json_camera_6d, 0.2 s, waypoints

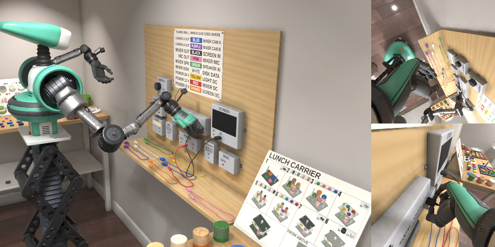R 58 45 1737, 44 75 50, 58 19 -79, 11, tips 19 29 107, 18 65 109, 7 45 62, -10 43 56, -22 42 51. L -424 -271 2129, 77 37 -52, 5 -85 -52, 20, tips 15 -29 124, 21 -64 125, 4 -65 125, -12 -65 122, -28 -67 109. Base. Camera 737, 1 -96 -28
{"right": {"position": [0.058, 0.045, 1.737], "rotation": [0.687, -0.636, 0.350, 0.579, 0.188, -0.794], "gripper": 0.011, "thumb": [0.019, 0.029, 0.107], "index": [0.018, 0.065, 0.109], "middle": [0.007, 0.045, 0.062], "ring": [-0.010, 0.043, 0.056], "little": [-0.022, 0.042, 0.051]}, "left": {"position": [-0.424, -0.271, 2.129], "rotation": [0.635, -0.376, 0.675, 0.052, -0.851, -0.523], "gripper": 0.020, "thumb": [0.015, -0.029, 0.124], "index": [0.021, -0.064, 0.125], "middle": [0.004, -0.065, 0.125], "ring": [-0.012, -0.065, 0.122], "little": [-0.028, -0.067, 0.109]}, "base": [0.000, 0.000, 0.000]}

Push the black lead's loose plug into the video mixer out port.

{"right": {"position": [0.057, 0.045, 1.737], "rotation": [0.687, -0.636, 0.350, 0.578, 0.187, -0.794], "gripper": 0.015, "thumb": [0.019, 0.026, 0.107], "index": [0.018, 0.068, 0.109], "middle": [0.007, 0.046, 0.062], "ring": [-0.010, 0.043, 0.055], "little": [-0.022, 0.042, 0.050]}, "left": {"position": [-0.424, -0.271, 2.129], "rotation": [0.635, -0.375, 0.675, 0.053, -0.851, -0.523], "gripper": 0.020, "thumb": [0.015, -0.029, 0.124], "index": [0.021, -0.064, 0.125], "middle": [0.004, -0.065, 0.125], "ring": [-0.012, -0.065, 0.122], "little": [-0.028, -0.067, 0.109]}, "base": [0.000, 0.000, 0.000]}
